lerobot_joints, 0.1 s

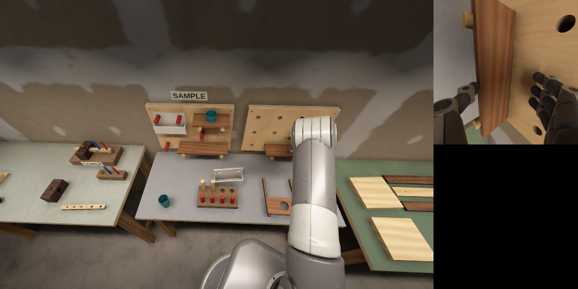R joints -20 63 -30 92 -45 -46 68, 818 72 222, 64 31 -70, 63 31 72, 107, tips 0 -67 176, 30 64 178, 0 64 178, -30 64 178. Torso joints 950. Base. Head 28 50. Camera 8 193 1045, 57 30 -77, 47 -88 0
{"j1.pos": -20.2, "j2.pos": 63.3, "j3.pos": -29.6, "j4.pos": 92.0, "j5.pos": -44.5, "j6.pos": -45.9, "j7.pos": 68.2, "grip.pos": 70, "thumb_x.pos": 0.0, "thumb_y.pos": -66.5, "thumb_z.pos": 176.2, "index_x.pos": 30.3, "index_y.pos": 63.5, "index_z.pos": 177.9, "middle_x.pos": 0.0, "middle_y.pos": 63.8, "middle_z.pos": 178.0, "ring_x.pos": -30.3, "ring_y.pos": 63.7, "ring_z.pos": 178.1, "t1.pos": 949.9, "forward.pos": 0.0, "left.pos": 0.0, "turn_left.pos": 0.0, "pan.pos": 28.0, "tilt.pos": 50.1}

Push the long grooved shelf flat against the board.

{"j1.pos": -20.2, "j2.pos": 61.3, "j3.pos": -29.8, "j4.pos": 95.0, "j5.pos": -43.8, "j6.pos": -47.0, "j7.pos": 66.8, "grip.pos": 69, "thumb_x.pos": 0.0, "thumb_y.pos": -64.5, "thumb_z.pos": 176.5, "index_x.pos": 30.3, "index_y.pos": 64.3, "index_z.pos": 177.9, "middle_x.pos": 0.0, "middle_y.pos": 64.6, "middle_z.pos": 177.9, "ring_x.pos": -30.3, "ring_y.pos": 64.5, "ring_z.pos": 178.0, "t1.pos": 950.0, "forward.pos": 0.1, "left.pos": 0.0, "turn_left.pos": 0.0, "pan.pos": 28.0, "tilt.pos": 50.1}
